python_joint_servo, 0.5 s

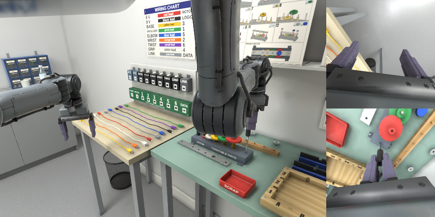R joints -2 2 40 99 15 -99 52, 315 -522 929, 0 0 -100, 96 -29 0, 14. L joints 11 -4 -17 80 2 -92 16, 481 108 896, 0 0 -100, 0 100 0, 94. Torso joints 609. Base. Camera -295 -109 1261, 93 -15 -35, -18 -98 -5
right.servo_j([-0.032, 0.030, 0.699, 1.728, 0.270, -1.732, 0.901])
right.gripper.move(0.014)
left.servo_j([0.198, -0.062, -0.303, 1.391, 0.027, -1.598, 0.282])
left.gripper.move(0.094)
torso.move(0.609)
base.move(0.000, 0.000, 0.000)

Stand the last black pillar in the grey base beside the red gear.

right.servo_j([-0.028, 0.024, 0.704, 1.703, 0.269, -1.704, 0.895])
right.gripper.move(0.000)
